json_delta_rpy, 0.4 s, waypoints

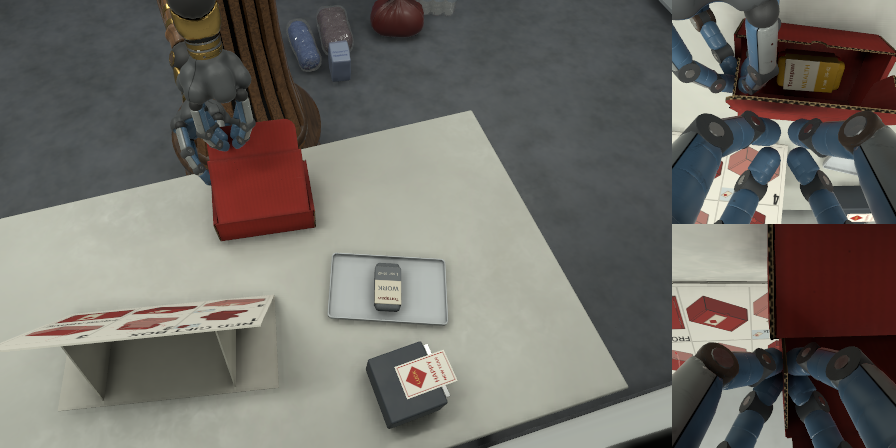R 692 -100 111, 95 -1 -31, 22 69 68, 5, tips 0 -12 178, 12 1 179, 0 13 179, -12 0 179. L 696 -42 226, 26 0 -96, -70 69 -19, 17, tips 0 19 179, 18 0 179, 0 -18 179, -18 0 179. Base. Camera 1356 -6 992, -47 13 -87, 26 96 0

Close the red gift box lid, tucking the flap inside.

{"right": {"position": {"x": 0.0, "y": -0.6, "z": -0.4}, "grip": 0.00, "thumb": {"thumb_x": 1.0, "thumb_y": 7.2, "thumb_z": -4.5}, "index": {"index_x": -11.9, "index_y": -2.7, "index_z": -6.6}, "middle": {"middle_x": -3.6, "middle_y": -13.5, "middle_z": -7.9}, "ring": {"ring_x": 11.1, "ring_y": 4.6, "ring_z": -6.5}}, "left": {"position": {"x": 4.3, "y": -11.4, "z": -18.0}, "rotation": {"roll": 0.4, "pitch": 1.1, "yaw": 0.0}, "thumb": {"thumb_x": 0.0, "thumb_y": -0.7, "thumb_z": 0.2}, "index": {"index_x": 0.4, "index_y": -0.1, "index_z": 0.2}, "middle": {"middle_x": 0.0, "middle_y": 0.3, "middle_z": -0.1}, "ring": {"ring_x": -0.3, "ring_y": -0.1, "ring_z": 0.1}}, "base": {"forward": -0.1, "left": 0.0, "turn_left": 0.0}}
